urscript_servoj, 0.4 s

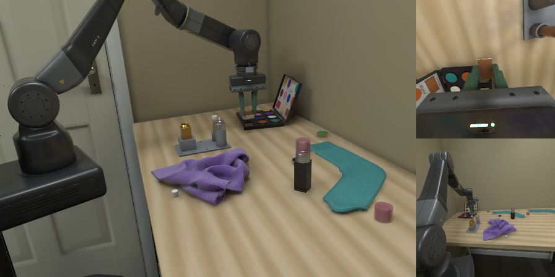R joints 8 54 63 0 63 -68, 664 -150 72, 0 0 -100, -87 49 0, 27. Torso joints 429. Base. Camera -64 -1005 391, 52 79 -34, 82 -57 -8
servoj([0.1386, 0.9416, 1.0947, 0.0019, 1.1046, -1.1947])
rq_move(192)
set_torso([0.429])
set_base([0.000, 0.000, 0.0000])

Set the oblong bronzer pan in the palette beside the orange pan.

servoj([0.0671, 1.0301, 1.0022, 0.0001, 1.1083, -1.1013])
rq_move(203)
set_base([0.000, 0.000, 0.0001])
